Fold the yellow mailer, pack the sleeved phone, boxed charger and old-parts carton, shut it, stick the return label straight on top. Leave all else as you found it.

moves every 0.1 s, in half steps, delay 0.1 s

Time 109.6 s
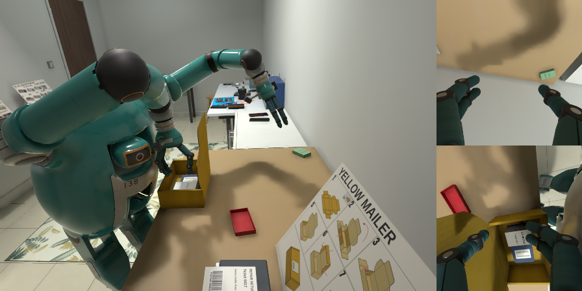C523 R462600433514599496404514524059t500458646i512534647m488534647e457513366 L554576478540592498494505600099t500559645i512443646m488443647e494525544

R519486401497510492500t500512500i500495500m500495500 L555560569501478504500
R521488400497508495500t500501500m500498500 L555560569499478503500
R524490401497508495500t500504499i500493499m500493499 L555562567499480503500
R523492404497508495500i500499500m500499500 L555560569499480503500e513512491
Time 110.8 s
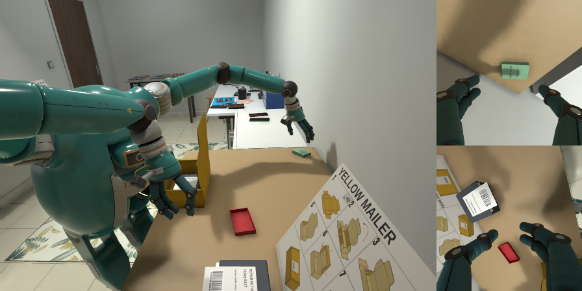C523 R474591367526596488414529541036t500473645i512525646m488526647e415514317 L590614525528595511451504587099t500559645i512443646m488443647e504539536

R484488446e441498483 L510544515
R494496483e482496498 L503514505502498499500
hold
L500502500500500500500
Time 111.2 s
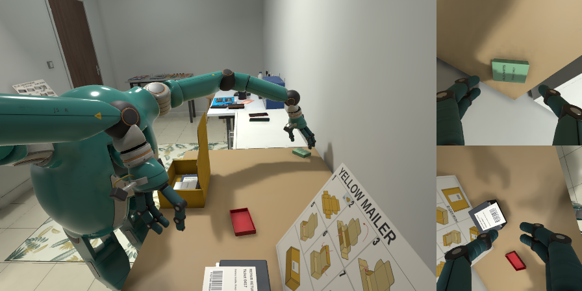C523 R471589354528595486415531543036t500473645i512526646m488526647e402514312 L593624530527595513448503586099t500559645i512443646m488443647e507545533

hold
R500500500
L499504498
L498526497500502500500
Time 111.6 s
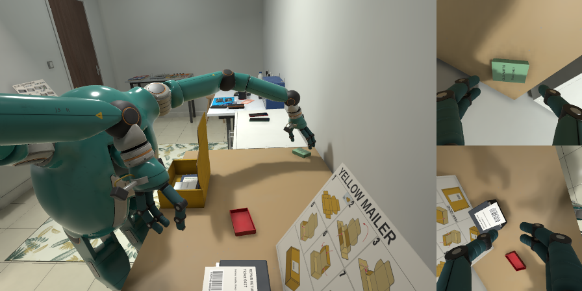C523 R471589354528595486415531543036t500473645i512526646m488526647e403515312 L593624530527595513448503586099t500559645i512443646m488443647e507545533

L497548495
L499552498500502500500
L506540501
L505522504
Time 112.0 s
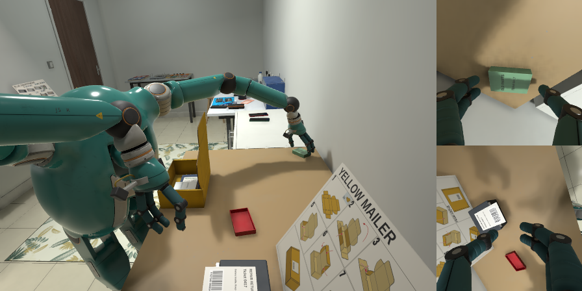C523 R471589354528595486415531543036t500473645i512526646m488526647e403515312 L593632529527595512450503586099t500559645i512443646m488443647e508549532

hold
hold
Lt500494500i500505500m500503500
Lt500486500i500512500m500511500
